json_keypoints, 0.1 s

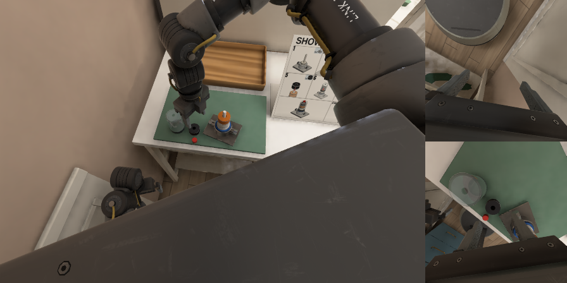R 455 -99 907, -3 -1 -100, 47 -88 0, 64. L 335 186 665, -4 5 -100, 16 99 4, 110. Camera 107 -23 1439, 40 -16 -90, -38 -93 0
{"right": {"points": [458.1, -97.8, 1026.6, 435.2, -62.0, 906.8, 474.4, -136.4, 906.6]}, "left": {"points": [339.8, 180.3, 785.0, 346.0, 249.9, 667.8, 324.7, 121.7, 662.7]}}

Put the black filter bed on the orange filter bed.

{"right": {"points": [458.7, -89.2, 994.9, 440.1, -51.5, 874.9, 477.2, -126.9, 874.9]}, "left": {"points": [339.8, 180.1, 785.0, 346.0, 249.7, 667.7, 324.8, 121.5, 662.6]}}
